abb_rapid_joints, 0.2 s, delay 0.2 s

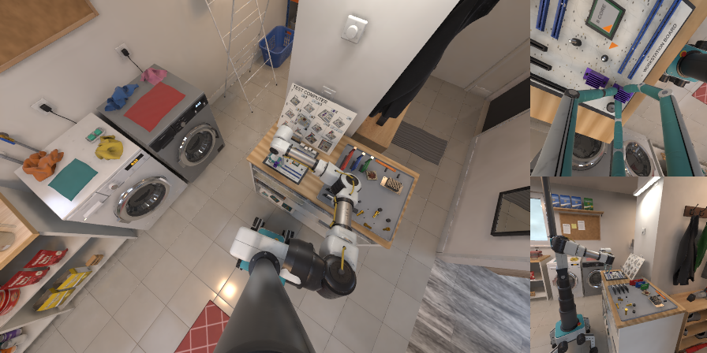R joints 70 8 -83 93 71 -93 -83, 520 127 43, -3 3 -100, -97 24 4, 16, tips 0 -9 197, 15 9 199, -15 8 199. Torso joints 421. Base. Camera 38 17 1061, 33 13 -93, 37 -93 0
MoveAbsJ [70.0,7.7,-83.1,92.8,71.4,-93.1,-82.9], vmax, fine, tool0;
g_MoveTo 16.5;
Set_thumb [0.0,-9.3,197.4];
Set_index [15.2,8.5,198.6];
Set_middle [-15.3,7.8,198.8];
Set_torso [421.4];
Set_base [0.0,0.0,0.0];

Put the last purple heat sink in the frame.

MoveAbsJ [69.4,7.6,-83.7,92.1,70.7,-92.4,-83.3], vmax, fine, tool0;
g_MoveTo 13.2;
Set_thumb [0.0,-5.4,196.2];
Set_index [-16.5,2.0,185.7];
Set_middle [16.0,1.6,186.0];
